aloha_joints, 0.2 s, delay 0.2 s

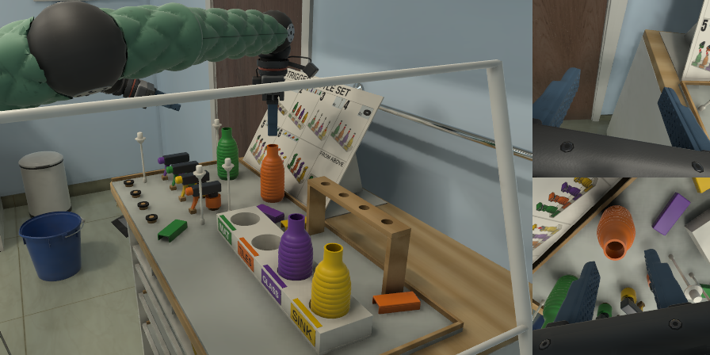R joints 109 13 -104 72 -70 87 63, 893 78 190, -1 -1 -100, -12 -99 1, 46. L joints 90 95 -92 137 27 -52 -107, 650 504 151, 91 11 -41, 12 -99 0, 78. Torso joints 569. Base. Camera 752 -969 498, 11 92 -38, 99 -12 0
[1.569, 1.661, -1.610, 2.399, 0.472, -0.916, -1.874, 0.71, 1.895, 0.220, -1.812, 1.257, -1.220, 1.515, 1.104, 0.41, 0.569, 0.000, 0.000, 0.000]

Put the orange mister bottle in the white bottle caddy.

[1.569, 1.662, -1.610, 2.400, 0.472, -0.916, -1.874, 0.71, 1.882, 0.213, -1.815, 1.261, -1.229, 1.498, 1.114, 0.41, 0.569, 0.000, 0.000, 0.000]
